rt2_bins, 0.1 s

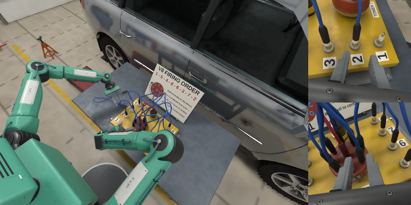R 483 -24 193, 79 -23 -56, -27 -96 0, 22. L 580 229 128, -21 -78 -59, -96 29 -4, 32. Base. Camera 305 -279 1023, 43 30 -85, 64 -76 6

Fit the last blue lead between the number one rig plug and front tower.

0 128 128 128 128 128 128 203 133 135 129 140 120 111 180 128 128 128
